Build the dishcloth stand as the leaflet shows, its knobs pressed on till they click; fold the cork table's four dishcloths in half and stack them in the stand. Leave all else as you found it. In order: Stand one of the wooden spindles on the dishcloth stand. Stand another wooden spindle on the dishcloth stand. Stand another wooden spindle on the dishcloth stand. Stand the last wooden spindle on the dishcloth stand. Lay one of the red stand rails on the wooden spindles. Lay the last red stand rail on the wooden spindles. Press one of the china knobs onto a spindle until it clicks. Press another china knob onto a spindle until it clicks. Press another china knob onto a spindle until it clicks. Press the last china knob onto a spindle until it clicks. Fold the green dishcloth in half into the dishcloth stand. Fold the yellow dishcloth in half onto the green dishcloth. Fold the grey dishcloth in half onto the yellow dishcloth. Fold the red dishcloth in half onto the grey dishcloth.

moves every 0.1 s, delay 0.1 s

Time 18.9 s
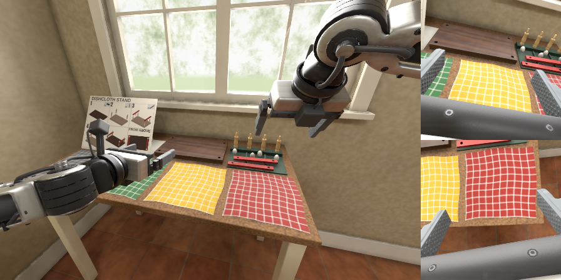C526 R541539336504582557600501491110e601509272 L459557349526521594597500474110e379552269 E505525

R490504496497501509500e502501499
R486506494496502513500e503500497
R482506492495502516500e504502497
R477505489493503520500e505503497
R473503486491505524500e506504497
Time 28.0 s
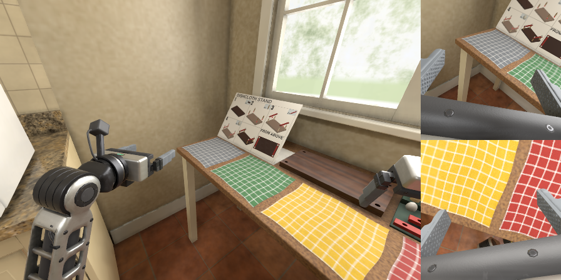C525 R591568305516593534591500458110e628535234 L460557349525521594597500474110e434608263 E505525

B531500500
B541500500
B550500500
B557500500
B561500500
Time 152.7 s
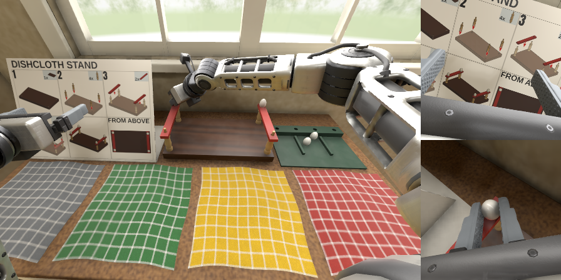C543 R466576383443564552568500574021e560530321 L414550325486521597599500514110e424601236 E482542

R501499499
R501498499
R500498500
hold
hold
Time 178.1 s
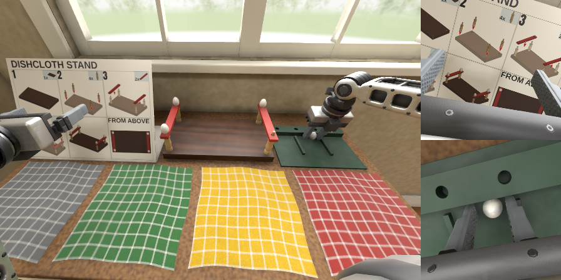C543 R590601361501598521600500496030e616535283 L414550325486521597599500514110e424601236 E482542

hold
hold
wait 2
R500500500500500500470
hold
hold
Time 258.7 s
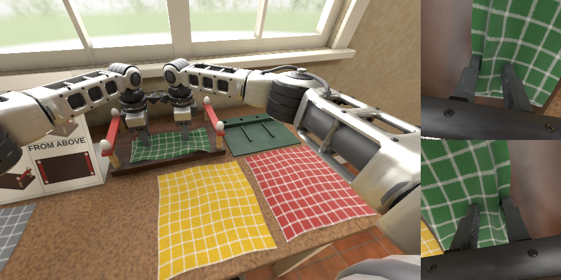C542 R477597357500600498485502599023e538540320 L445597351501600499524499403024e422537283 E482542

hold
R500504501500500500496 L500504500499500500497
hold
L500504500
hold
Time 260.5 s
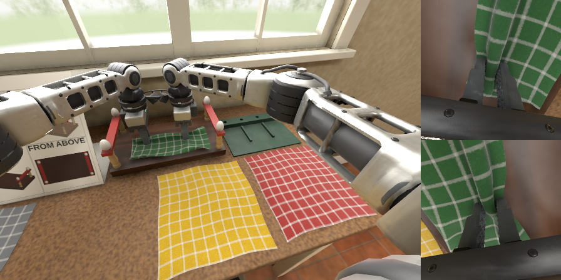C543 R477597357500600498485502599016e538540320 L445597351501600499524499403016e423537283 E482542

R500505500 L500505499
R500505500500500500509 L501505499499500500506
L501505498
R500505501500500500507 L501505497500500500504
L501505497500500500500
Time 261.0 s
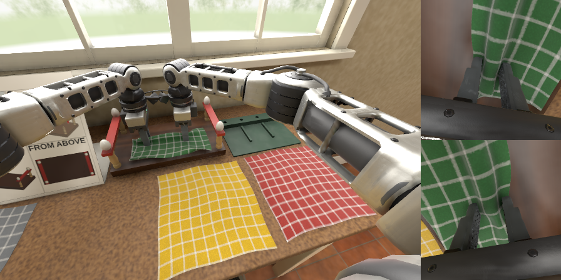C542 R477597358500600498485502599035e538540320 L445597351501600499524499403027e422537283 E482542

R500505500500500499507 L500505497499500500504
L500505497
R500505500499500500506 L500505498
L500505498
R500505501500500500500
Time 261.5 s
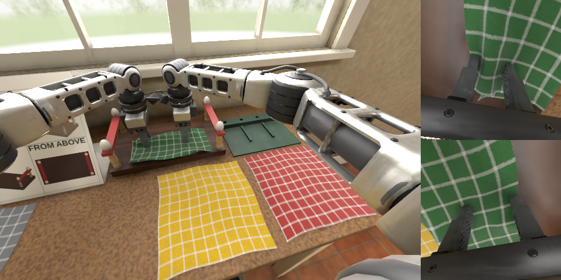C542 R477597358500600499485501599048e538540320 L445597350500600499524499403031e421537283 E482542

hold
hold
L500505500500500500506
L500505500500500500512
hold
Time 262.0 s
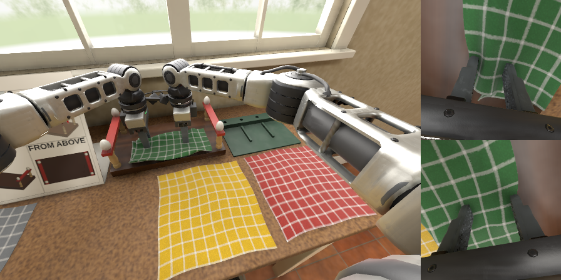C542 R477597358500600499485501599048e538540320 L445597350500600499524499403043e420537283 E482542

L500505500500500500507
hold
hold
hold
R501504500 L500499500500499500497
R501503500 L500494500
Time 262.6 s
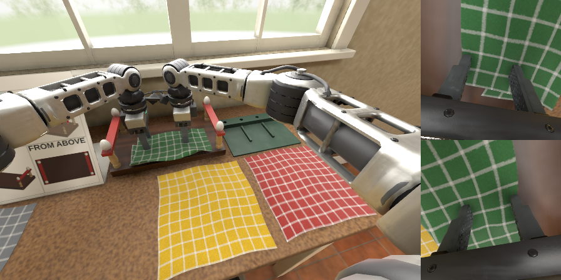C543 R477597358500600499485501599048e538540320 L446597349500600499524499403046e420537282 E482542

R501501500 L500491501501496500500
R501500500 L500491501501493500500
R501498500 L500495501500490500500
R501496500 L500498501500487500500
R500494500501500500500 L500499501500486500500
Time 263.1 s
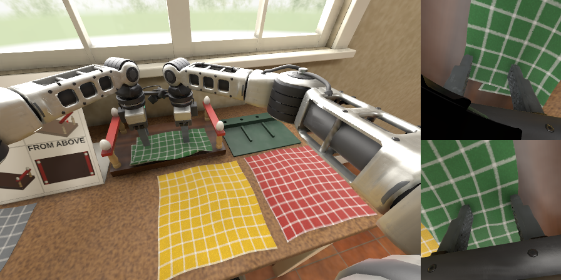C543 R477596357500600499485501599048e538539320 L445593349500600500536500407046e419535282 E482542

R500494500 L500500501500487500500
R502496501 L500500501500487500500
R503497501 L500500501500486500500
R503497501 L500499501500486500500
R504498501500499499500 L500499501500487500500
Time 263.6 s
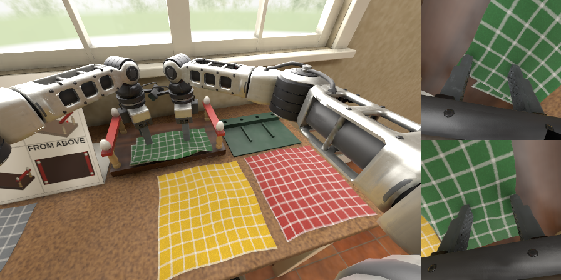C543 R478594358500600500485500599048e540538320 L445593350500600500562500421046e420535282 E482542

R505499501 L500499502500487500500
R505500502501500499500 L500499502500486500500e503496502
R505499502501500498500 L500500501500486500500
R505499501500499498500 L500499501500486500500
R505499501 L500499501500487500500
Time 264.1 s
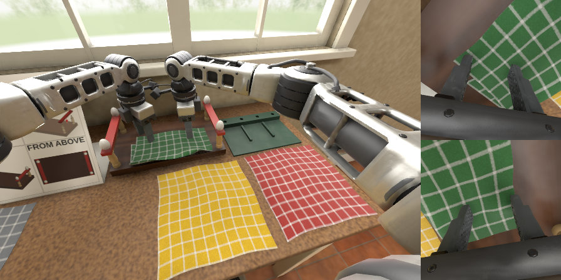C543 R481592358503600501484500599048e541537320 L445592351500600500579500438046e421534283 E482542

R506500502500499499500 L500499501500487500500
R506500502 L500500501500486500500
R505499501500500499500 L500500502500486500500
R505499501500500499500 L500500502500487500500
R506499502500499498500 L500500502500487500500
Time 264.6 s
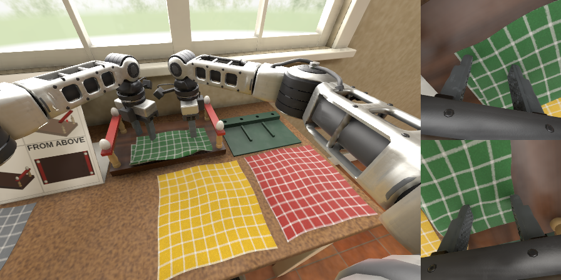C543 R484592359504600501483500599048e542537321 L445592352500600500592500461046e422534283 E482542

R506500502 L500500502500486500500
R505500501501499499500 L500500502500486500500
R505499501 L499500501500487500500
R505499501500500499500 L500501501500487500500
R505499502500500498500 L500501502500486500500
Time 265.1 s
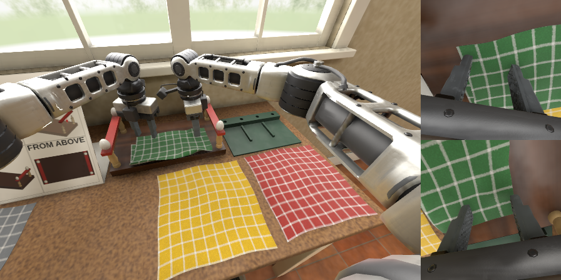C543 R487592360507600501481500598048e544537321 L445592352500600500599500489046e424535283 E482542

R506499502 L500500502500486500500
R505499501500499499500 L500500502500487500500
R505499502500499499500 L500500501500487500500e502497501
R505500502 L500500501500488500500
R504500501500500499500 L499499502500490500500
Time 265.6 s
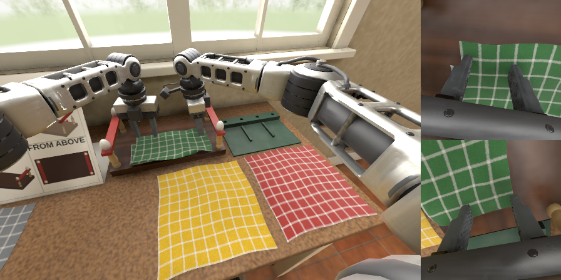C543 R490592361509600502480500598048e546536321 L445592353500600500599500514046e426534284 E482542

R503500500 L500500501500493500500
L500500500500495500500
L500500500
R500500500
hold
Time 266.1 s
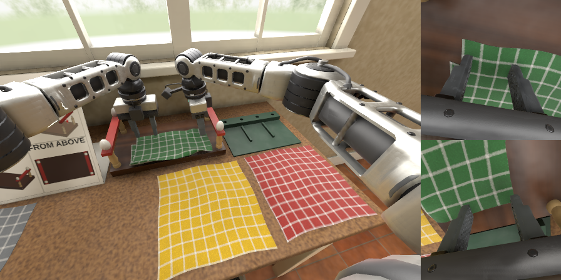C543 R491591361510600502480500598048e546536321 L445592354500600500598500522046e426534284 E482542

hold
R507503502501499498500 L497504504500498500500
R513506503501498496500 L495508507500497500500
R511510502 L496510507500498500500
R504511500500499499500e502501500 L497510506
R500510500 L498508504
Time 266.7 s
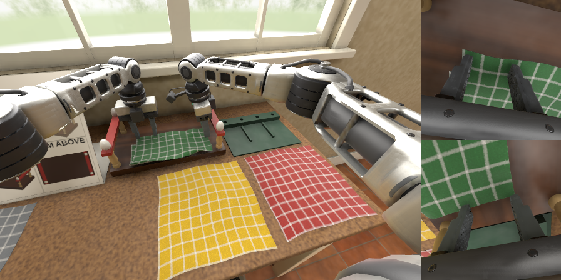C543 R495595362514599503478500598048e548537321 L443596356500600500597500525046e432537285 E482542

R499507500 L499506501
R500505500 L500505500
R500506500500500500497 L500505500
R500506500500500500496
hold
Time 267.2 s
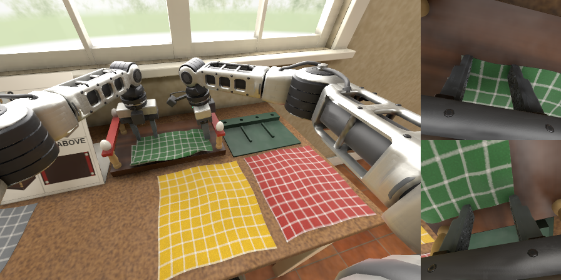C542 R494597362513599503478500598044e547538321 L443597357500600501597500525046e433538286 E482542

R500506501500500500503
hold
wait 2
R500506500501500500493 L501505500500500500492
R500506500501500500490 L502505501500500500490
L503505501
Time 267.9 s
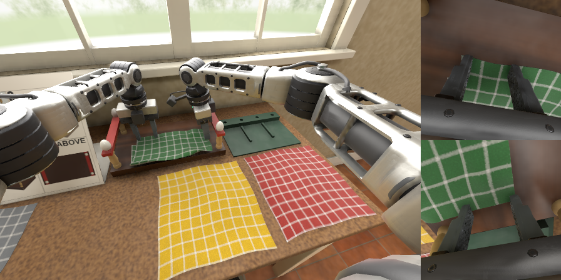C542 R494597362513599503478500597038e547538321 L443597357500600501597500525037e433538286 E482542

R500506501500501500492 L503505501499500500492
L504505501
R500506501500500500497 L504505501500500499497
L504505501
L503505501
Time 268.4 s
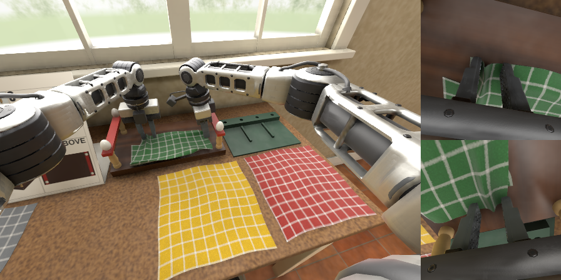C542 R494597362513599502478501598027e547538321 L445597358500600501597500525026e435538286 E482542

L503505500499500500500
hold
hold
hold
R501506501501500500493 L502505501500500500494
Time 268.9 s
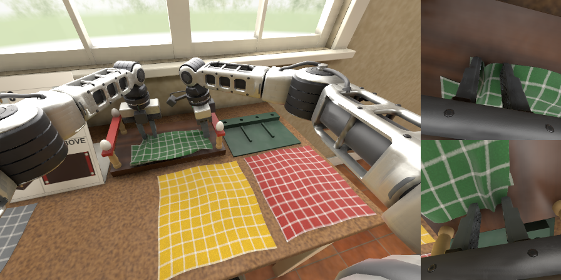C542 R494597362513599502478501598027e547538321 L445597358500600501597500525025e436538286 E482542

R501506501501500500490 L504505501500500500490
L504505501
R500506502500501499492 L503505501499500499497
L503505501
R501506501500500500495 L504505501500500500494
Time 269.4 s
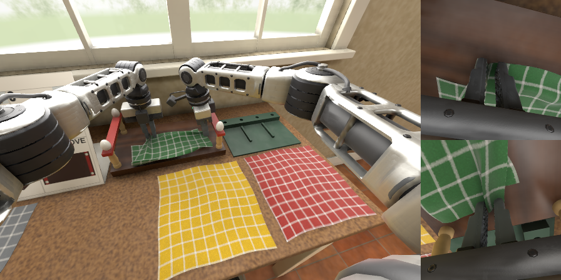C542 R494597362513599502478501598010e547538321 L446597358500600500597500526013e439538287 E482542

R501506501500500500495 L504505501500500500494
L505505501
hold
L503505501
hold
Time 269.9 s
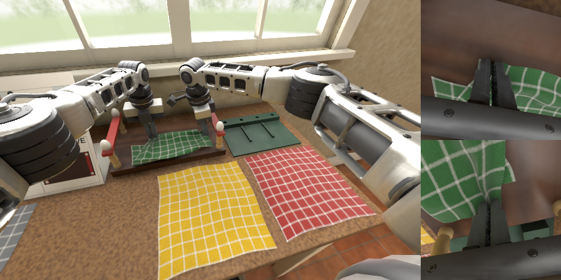C542 R494597362513599503478500598002e547538321 L448597359500600501597500526005e441538287 E482542

hold
hold
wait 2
R500502499500499500500 L501501499
R500498498500498500500 L501496498
R499491497501498500500 L500489496500500500495
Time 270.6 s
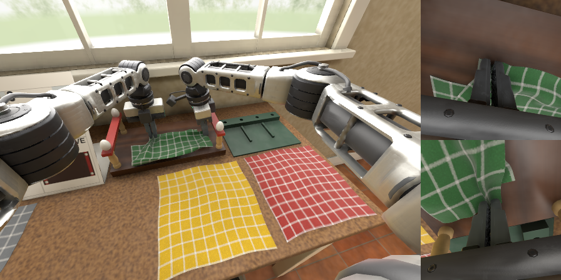C543 R494597362513599503477500597002e547538321 L448597358500600500597500526004e440538286 E482542

R497484494502498501500 L499482494501500500500
R497480490503498503500 L499477490502500500500
R498477488503499505500 L500475485503500501500e463482491
R498476488504500506500 L501474483504500501500
R498477489505500505500 L501474483503500501500
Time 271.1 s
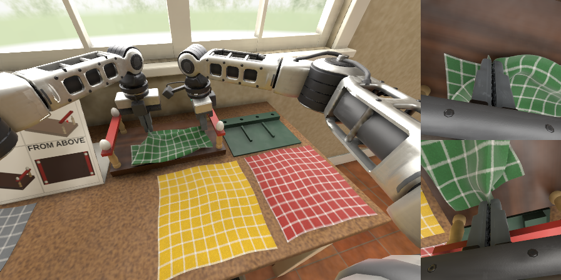C543 R493585356506599509475493596002e555533321 L448584352499600506597500526002e420529282 E482542

R498477493506500505500e516488498 L501473485504500501500
R499478497507499505500 L501473488506500501500
R500478498508499505500 L500472491507500502500
R500477499508500504500 L500471493508500503500
R500477500508500504500 L500470494509500503500
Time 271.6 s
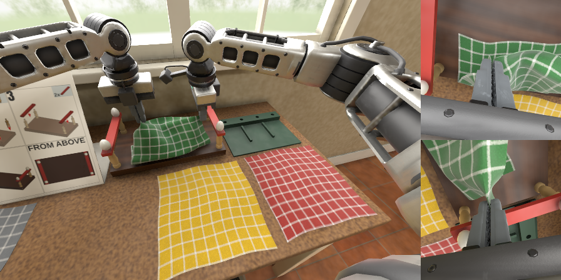C543 R493572354497597523475477594002e563528320 L449568345495598518597500526002e410521276 E482542

R499477500509499505500 L500470495510500502500
R499478502509499504500 L500470496510500502500
R499478503509500503500 L500471497510500503500
R499479505509500503500 L498473501510500503500e495484492
R498480506509500503500 L499475504510500503500
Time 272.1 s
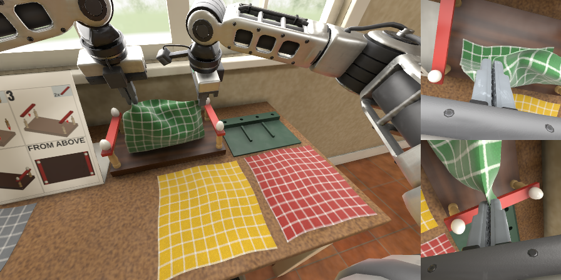C543 R492560355490591539477459588002e567524319 L448552344491593537597500526002e405513271 E482542

R498479507509500503500 L498477506510500503500
R498479508509500502500 L498477507510500503500
R498481509509500502500 L498478508510500503500
R497483512509500502500e501492498 L498480510510500503500
R495488518508500502500e499494499 L495485517509500502500
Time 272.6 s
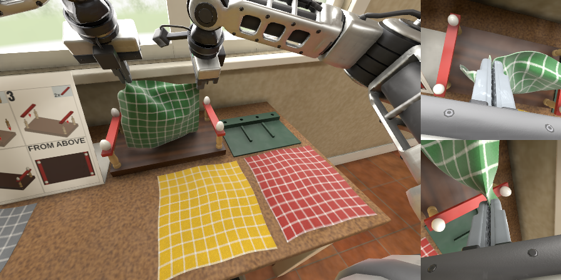C543 R491549360486583555479444580002e568520318 L447540348486583554597500526002e404508269 E482542

R494493523506500502500 L494490523507500502500
R494497523504500501500 L494495524505500502500
R495498520504500501500 L495497522504500501500
R496498515 L495498516503500501500
R497499510502500501500 L497499511503500501500
